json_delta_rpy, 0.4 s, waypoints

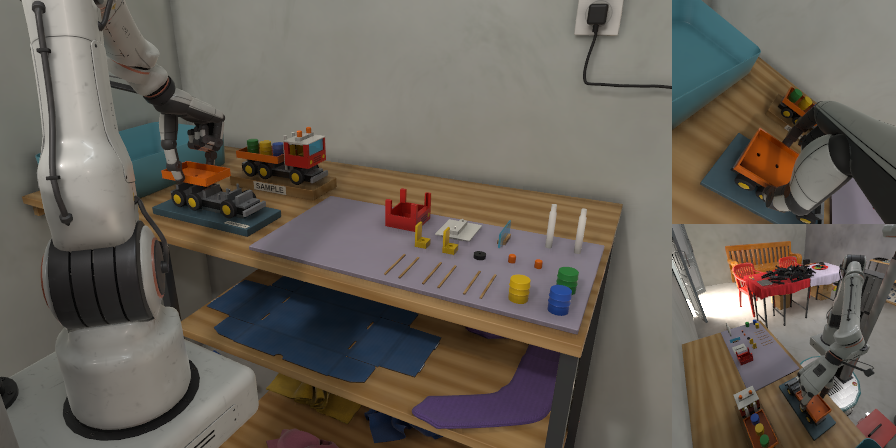R 530 358 108, 2 -1 -100, 100 4 2, 49, tips 21 18 177, 22 114 178, 9 64 89, -14 61 79, -31 59 72. Base. Camera -258 -545 465, 76 51 -40, 55 -84 -3

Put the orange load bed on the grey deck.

{"arm": {"position": {"x": 0.3, "y": 0.0, "z": -6.8}, "rotation": {"roll": 0.2, "pitch": 0.2, "yaw": -0.2}, "grip": 0.24, "thumb": {"thumb_x": 1.0, "thumb_y": 18.7, "thumb_z": -1.9}, "index": {"index_x": 1.5, "index_y": -18.7, "index_z": -2.0}, "middle": {"middle_x": 0.0, "middle_y": 0.0, "middle_z": -0.1}, "ring": {"ring_x": -0.2, "ring_y": 0.4, "ring_z": -0.4}, "little": {"little_x": 0.6, "little_y": -0.1, "little_z": 0.0}}, "base": {"forward": 0.0, "left": -0.2, "turn_left": 0.0}}
